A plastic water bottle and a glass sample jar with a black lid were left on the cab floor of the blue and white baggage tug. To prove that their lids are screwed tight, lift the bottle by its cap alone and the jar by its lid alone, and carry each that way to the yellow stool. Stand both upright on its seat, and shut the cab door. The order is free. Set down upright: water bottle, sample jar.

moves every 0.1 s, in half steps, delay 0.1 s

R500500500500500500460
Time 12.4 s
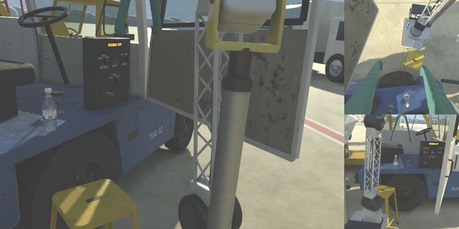C517 R470508558500600500441500419190e531458460

R490504507501500501460
R477512522501500501460
R457524540503502503460
R442534556503502506460
R433538563504502507460
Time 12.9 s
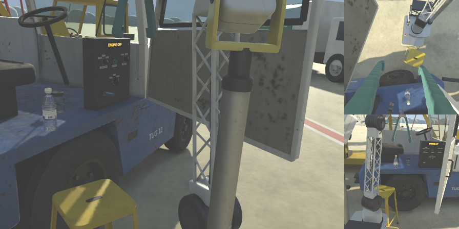C517 R463512564499600501440500420168e529459463

R430542569504502507460
R429542567506502508460
R427542569507502510464
R427542569507502510500
R427542569507502510500
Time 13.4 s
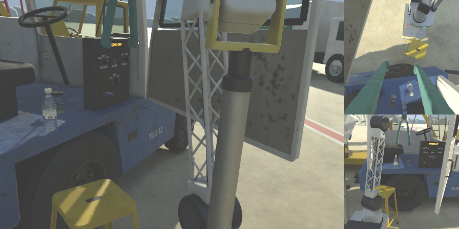C517 R444523582493600505439500421124e519461475

R427542569509502508500
R426542567509502508500
R426542570507502510500
R427542569507502510500
R429542567507502510500
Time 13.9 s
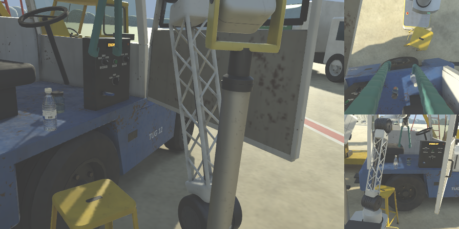C517 R425535600488599510437500422110e510466488

R427542569507502510500
R427542569509504508500
R427542569509504508500
R427542569509502508500
R429542570507502510500
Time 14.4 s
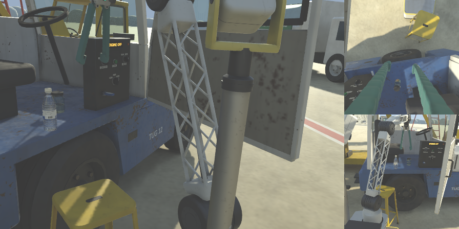C517 R405546618483597515435500424110e499472500

R427542569507502510500
R427542569507502510500
R426542567509502508500
R429542567509502508500
R426542567510502510500
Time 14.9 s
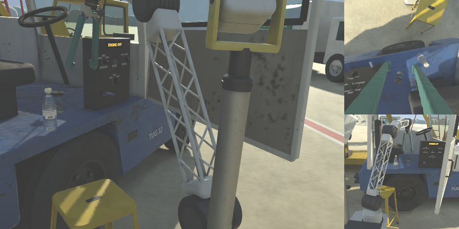C517 R385558637477595520434500425110e487480514

R427542569509502511500
R427542569509502511500
R429544570509502508500
R426542567509502508500
R426544567509504508500
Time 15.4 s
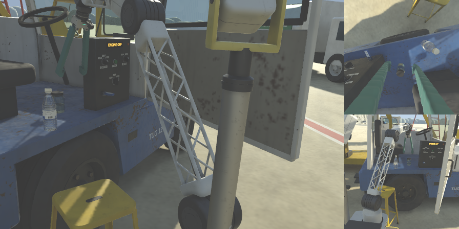C517 R366569655472593526433500426110e475491527

R429544567509504511500
R427542569509502511500
R431540564510502510500
R435540557509502508500
R449528545507502507500
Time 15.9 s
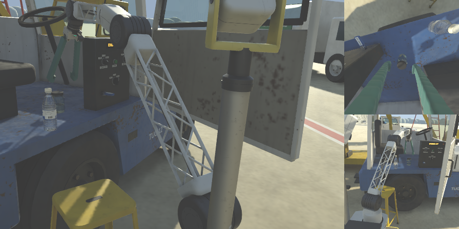C517 R347581672467589532431500428110e463506539

R464520535506500505500
R479510519506500505500
R493502507
hold
hold
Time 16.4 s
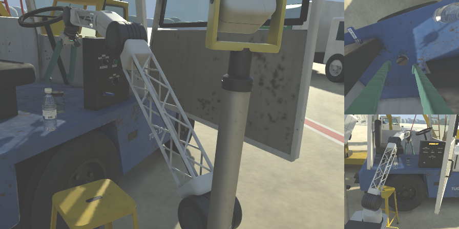C517 R340585678464587535430500428110e458512543

hold
R496516504
R490534507
R486550512
R486548512500500500500
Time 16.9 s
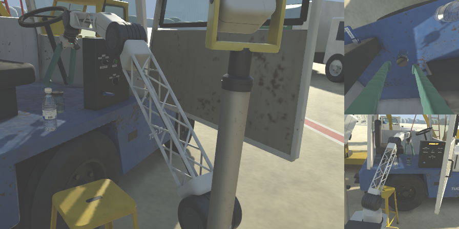C517 R339590679464587535430500428110e458512544

R489544512
R492536509500500500480
R493530507
R493528504
R496518504
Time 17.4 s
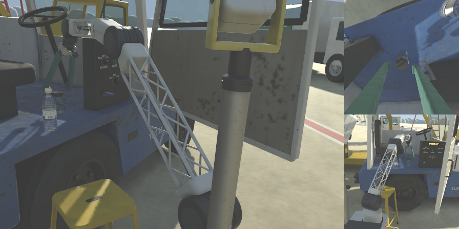C517 R336600682464587535430500428109e456516546

R499504501
hold
R500498500500500500460
R500500500500500500460
R500500500500500500460
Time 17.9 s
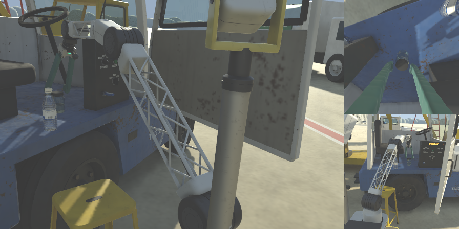C517 R335602682464587535430500428082e455517547

R500498500500500500460
R500498500500500500460
R500498500500500500490
R500496500500500500490
R500482500500500500490
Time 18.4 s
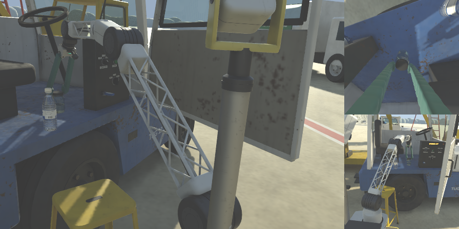C517 R335602682464587535430500428065e455517547

R501464499
R501450499
R500448500
R500466500
R500484500
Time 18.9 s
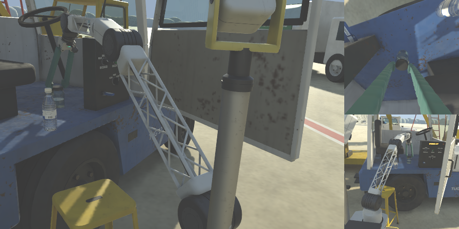C517 R335592682465587534430500428065e454519548

hold
hold
R515496481500496500500
R528496461500492500500
R548490438501490501500
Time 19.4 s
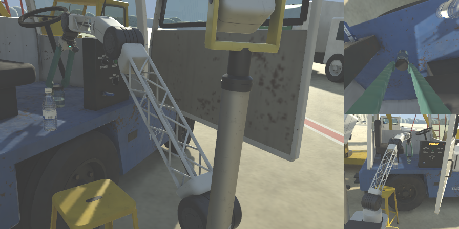C517 R337592680464587534432500427065e456517546

R558496423499486499500
R564496415497484497500
R568498413496484496500
R568500413496484496500
R567498412497484497500
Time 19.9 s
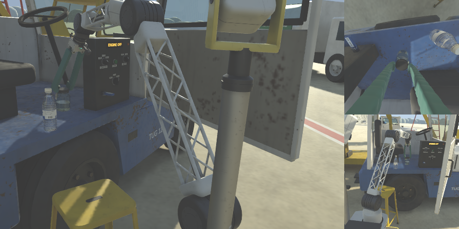C517 R353592660458585531441500419065e474493528

R565500410497482497500
R565502410496482496500
R565504410496484496500
R564508409496484496500
R564508409497482497500
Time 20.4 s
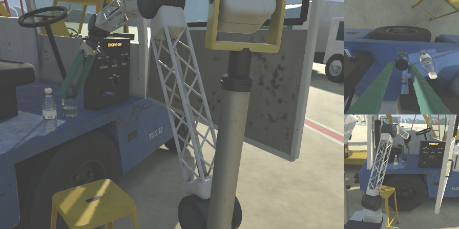C517 R371593636454586524454500411065e492477511

R559512410497482497500
R558516409497482497500
R558520409497482494500
R558522409497482494500
R555526409497482497500
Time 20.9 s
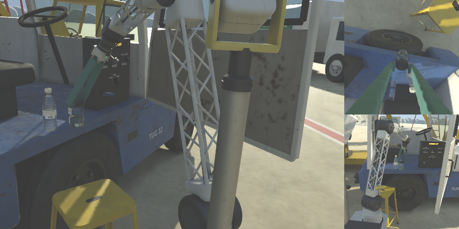C517 R387598612451586517469501405065e506468494

R555528409497482497500
R554532411497482497500
R552536412497482497500
R551540413497482497500
R552540412497482497500
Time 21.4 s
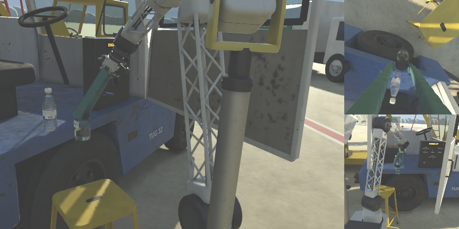C517 R401607588449586509484501401065e517463481

R550540412498482496500
R549538409498482496500
R549538409497482497500
R551534411497482497500
R551534411497480497500
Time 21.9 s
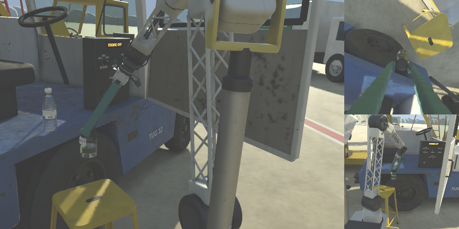C517 R415618565448586501499501400065e524460470

R552532409498480496500
R551534411497480497500
R545534417497482497500
R542538427497484497500
R534538441500486497500
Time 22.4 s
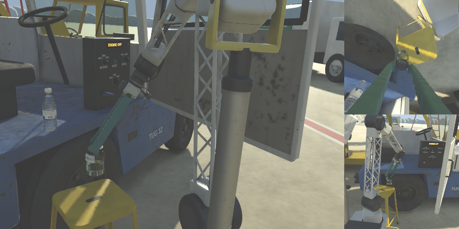C517 R428627541449586492516501401065e531459461

R525538455499490499500
R517536470499492499500
R512532481
R508528488
R504524493500498497500
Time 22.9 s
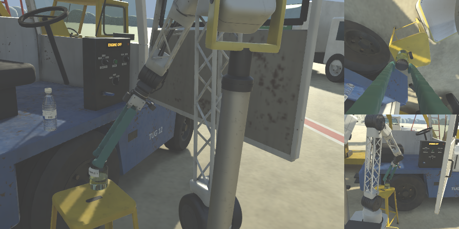C517 R433637532450586489523500403065e531459461

R503518497
R501514499
R501508499
hold
hold
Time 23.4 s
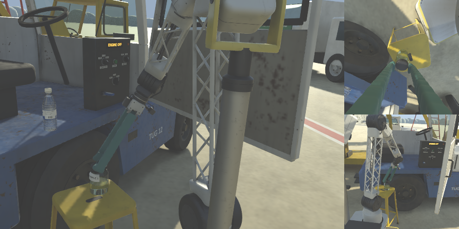C517 R434642531451587488523500403065e529459464

hold
R500500500500500500525
hold
hold
hold
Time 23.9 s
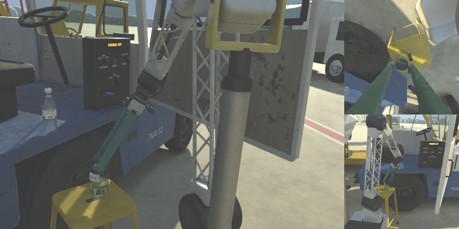C517 R434642531451587489523500403068e529459464

hold
hold
hold
hold
R499488501
R497466503499500501500
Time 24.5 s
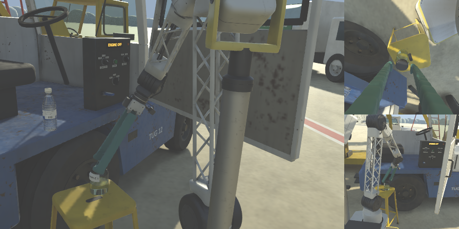C517 R434642531451587489523500403090e529459464

R489442512499502504500
R475424526499506504500
R459420541497512509485
R442430556496514513500
R433442566498516517500
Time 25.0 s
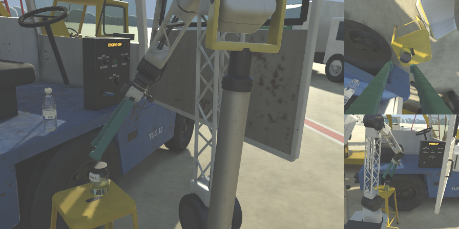C517 R428626536448585490519500402090e533458458

R427446569499518518500
R429442570501520520500
R430442569501518517500
R431440570502518518500
R431438570502518518500
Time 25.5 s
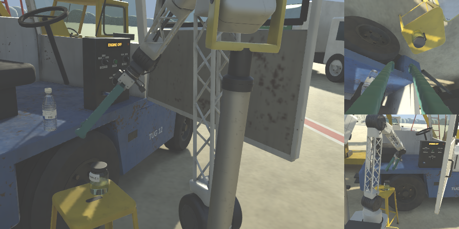C517 R410611554437578496504499400075e529459464

R433436569502518518500
R431438567502518518500
R431442567505518518500
R430444569505518518500
R431442570505518518500
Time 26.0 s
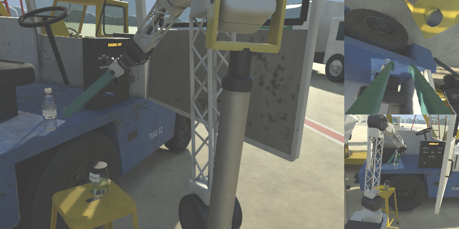C517 R392595572428569507489499401075e526460468

R431442570505518518500
R433442569505518518500
R431442570505518518500
R434442567506516517500
R438444563508516515500
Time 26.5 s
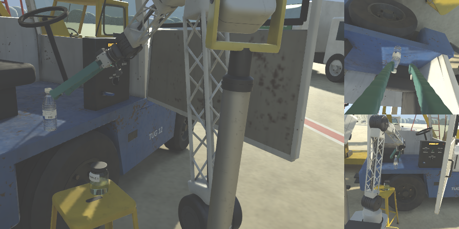C517 R373579591421558520474499403075e521461473

R451454552506514514500
R464468538505510510500
R478482521504506507500
R492490509
hold
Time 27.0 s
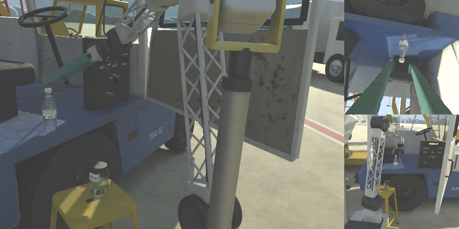C517 R361569602419551530465500406075e516462477

R500498500
hold
hold
hold
R487512505
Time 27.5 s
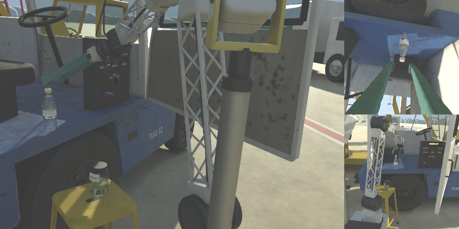C517 R361569603419550531465500406075e516462477

R475526509500502500500
R465536514
R465534514
R465532514
R472526512499500501479
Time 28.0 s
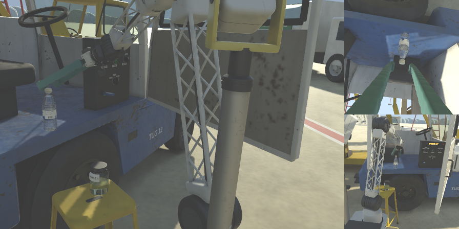C517 R354576606419550531464500407075e511464482

R476524511
R479520508
hold
R496504502
hold
